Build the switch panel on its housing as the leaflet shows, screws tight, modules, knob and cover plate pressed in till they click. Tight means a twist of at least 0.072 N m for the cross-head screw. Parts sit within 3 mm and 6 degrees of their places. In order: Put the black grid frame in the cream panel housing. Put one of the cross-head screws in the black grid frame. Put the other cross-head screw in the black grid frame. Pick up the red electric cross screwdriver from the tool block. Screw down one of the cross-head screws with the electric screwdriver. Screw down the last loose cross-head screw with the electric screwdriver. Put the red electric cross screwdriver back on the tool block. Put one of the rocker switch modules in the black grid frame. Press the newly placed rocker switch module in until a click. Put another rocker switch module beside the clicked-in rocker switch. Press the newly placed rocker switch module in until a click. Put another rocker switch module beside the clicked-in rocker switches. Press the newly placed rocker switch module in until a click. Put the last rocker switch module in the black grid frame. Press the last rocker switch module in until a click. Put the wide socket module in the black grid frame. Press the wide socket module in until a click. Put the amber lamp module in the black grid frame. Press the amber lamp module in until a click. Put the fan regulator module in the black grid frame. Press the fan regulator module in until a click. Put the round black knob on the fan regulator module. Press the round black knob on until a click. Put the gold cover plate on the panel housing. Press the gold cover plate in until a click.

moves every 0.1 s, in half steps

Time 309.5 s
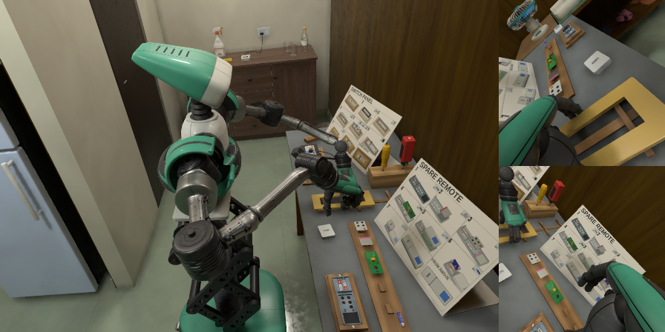C534 R548672438500600500591500542066t516506625i523587626m506587626r490540566l479539560e462635372 L572742527500600500498500600086t515505624i524404625m506404625r490460559l479460554e506669593

L500490500
L500484500
L500478500r500499499l500499498
L500468500
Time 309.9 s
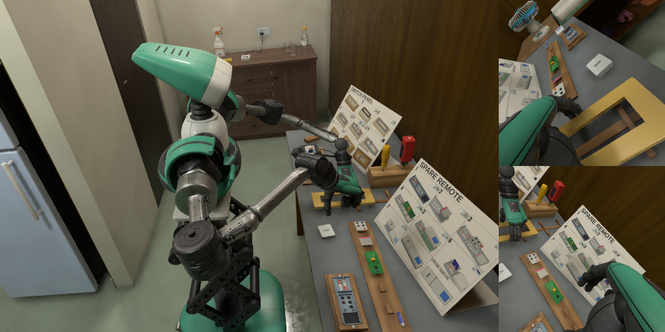C534 R548672438500600500591500542066t516506625i523587626m506587626r490540566l479539560e462635372 L572739527501600500498500600086t515505624i524404625m506404625r490459557l478459552e506668594

L499466502e504480509
L500476500r499499499
L500490500
hold
hold
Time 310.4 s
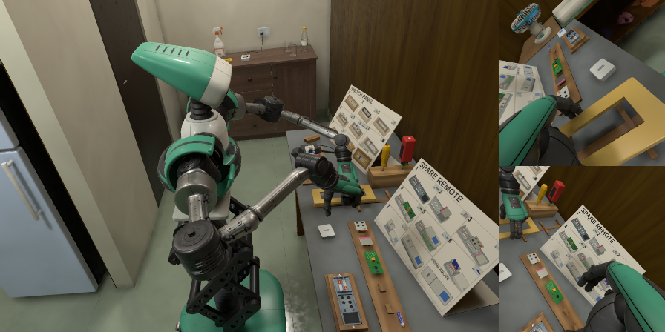C534 R548672438500600500591500542066t516506625i523587626m506587626r490540566l479539560e462635372 L572735527501600500498500600086t515505624i524404625m506404625r490458556l478458551e507665595

L500472504500498500500
L496446514500492500500
L491440537500478500500
L483454558500464500500
